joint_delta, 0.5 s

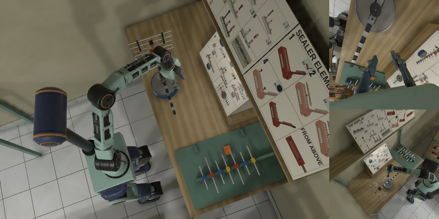R joints -66 34 -39 86 8 62 74, 501 294 227, 20 -15 -97, 70 71 3, 49. Torso joints 387. Base. Camera 370 -372 1782, 0 33 -94, 94 -32 -11

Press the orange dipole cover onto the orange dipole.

R600542453507545516543499 B500500500
